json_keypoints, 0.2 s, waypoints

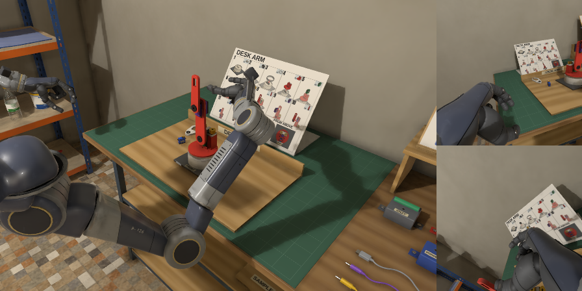R 609 -174 310, 4 100 -6, 100 -4 0, 45, tips 15 6 124, 15 88 125, 6 44 74, -9 40 66, -22 39 59. L 379 330 150, 29 -53 -80, -95 -3 -32, 35, tips 15 -22 124, 23 -72 125, 6 -72 125, -10 -40 66, -21 -39 59. Base. Camera -30 -725 657, 63 55 -55, 67 -74 3
{"right": {"points": [604.5, -294.1, 317.8, 577.2, -173.1, 310.4, 641.7, -175.8, 310.3], "thumb": [14.7, 6.2, 124.4], "index": [15.2, 87.8, 125.4], "middle": [6.2, 43.7, 74.3], "ring": [-9.5, 40.2, 65.6], "little": [-21.7, 39.0, 59.5]}, "left": {"points": [344.2, 394.1, 245.2, 352.8, 329.3, 140.8, 405.3, 331.2, 158.7], "thumb": [14.6, -21.8, 124.0], "index": [23.5, -72.3, 125.0], "middle": [5.8, -72.2, 124.9], "ring": [-10.1, -39.8, 65.6], "little": [-21.4, -38.8, 59.5]}, "base": [0.0, 0.0, 0.000]}

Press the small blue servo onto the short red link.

{"right": {"points": [607.9, -293.9, 315.7, 580.4, -172.9, 308.4, 644.7, -175.5, 308.0], "thumb": [14.7, 6.4, 124.4], "index": [15.2, 87.7, 125.4], "middle": [6.2, 43.8, 74.1], "ring": [-9.5, 40.2, 65.7], "little": [-21.5, 39.0, 59.5]}, "left": {"points": [347.4, 394.1, 243.8, 355.7, 329.2, 139.5, 407.8, 331.1, 157.0], "thumb": [14.8, -21.9, 124.0], "index": [23.4, -71.5, 125.0], "middle": [5.8, -71.6, 124.8], "ring": [-10.2, -40.0, 65.4], "little": [-21.1, -38.9, 59.1]}, "base": [39.3, -2.9, -0.005]}
